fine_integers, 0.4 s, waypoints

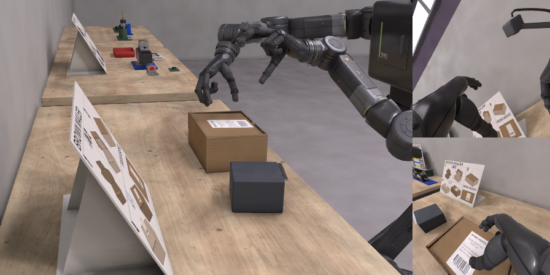R 613 39 158, -15 54 -83, 96 26 0, 69, tips 15 6 125, 23 90 125, 6 90 125, -10 40 66, -22 39 60. L 566 156 283, 84 22 -49, -50 -1 -86, 96, tips 15 12 123, 23 -105 124, 6 -106 126, -10 -40 66, -21 -39 59. Base. Camera 979 1391 495, -22 -93 -31, -97 23 1
61290,3916,15796,-15935,-20862,-4844,6854,1488,631,12450,2339,8977,12548,594,8993,12518,-991,4050,6569,-2153,3889,5969,56639,15581,28254,-16383,14238,-7156,9600,1541,1196,12311,2343,-10543,12397,647,-10609,12556,-1009,-4008,6588,-2144,-3894,5936,0,0,0

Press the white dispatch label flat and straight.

63191,6601,12858,-15972,-20865,-4886,5486,1494,1283,12450,2337,8182,12546,591,8175,12519,-997,4053,6545,-2111,3938,5935,56649,15599,28247,-16375,14240,-7159,9600,1547,1190,12307,2337,-10550,12394,642,-10629,12553,-1011,-4011,6605,-2094,-3902,5874,2,-8,-2
